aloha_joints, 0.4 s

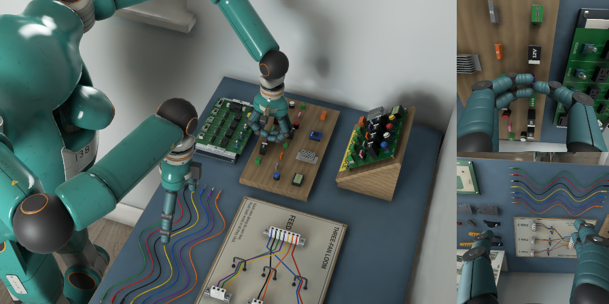R joints 93 66 -66 113 103 -95 -22, 401 -179 261, 0 0 -100, 0 100 0, 126, tips 0 -75 146, 12 74 147, -12 74 147. L joints 90 66 -108 86 102 -55 27, 498 338 33, 3 -1 -100, -99 11 -3, 0, tips 0 9 129, 12 -8 130, -12 -8 130. Torso joints 487. Base. Camera 691 -1154 1357, -14 72 -68, 97 24 5
[1.563, 1.147, -1.877, 1.493, 1.776, -0.959, 0.475, 0.00, 0.000, 0.009, 0.129, 0.012, -0.008, 0.130, -0.012, -0.008, 0.130, 1.626, 1.150, -1.145, 1.969, 1.804, -1.660, -0.378, 1.00, 0.000, -0.075, 0.146, 0.012, 0.074, 0.147, -0.012, 0.074, 0.147, 0.487, 0.000, 0.000, 0.000]

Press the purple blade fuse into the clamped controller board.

[1.595, 1.220, -1.873, 1.578, 1.762, -0.985, 0.494, 0.00, 0.000, 0.007, 0.128, 0.012, -0.006, 0.129, -0.012, -0.006, 0.129, 1.626, 1.151, -1.145, 1.970, 1.804, -1.660, -0.377, 1.00, 0.000, -0.075, 0.146, 0.012, 0.074, 0.147, -0.012, 0.074, 0.147, 0.487, 0.000, 0.000, 0.000]
